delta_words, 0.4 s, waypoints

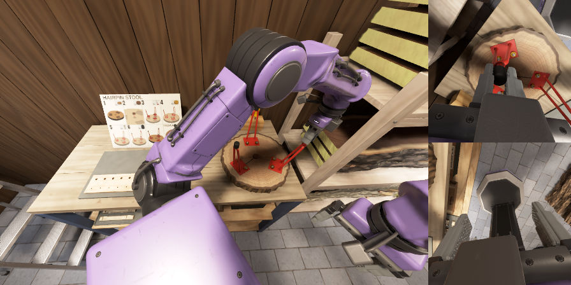R 283 388 47, 0 100 0, 53 0 -85, 94. L 360 401 369, 0 100 -1, -83 0 -55, 21. Base. Head 58 49. Camera 665, 0 75 66, 100 0 0

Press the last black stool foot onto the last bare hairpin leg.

R right 0 L down 9 close 21
